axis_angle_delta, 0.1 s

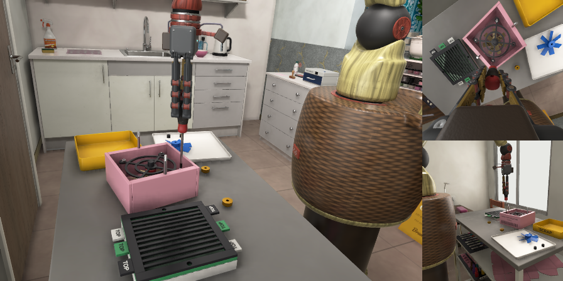R 550 166 240, 0 1 -100, -8 -100 -1, 29. Camera 510 848 434, -4 -93 -37, -100 2 7

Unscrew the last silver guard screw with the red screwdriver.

position: 0.1 -0.1 0.0; rotation: 0.00 0.00 -1.00 30.0; gripper: 2.1
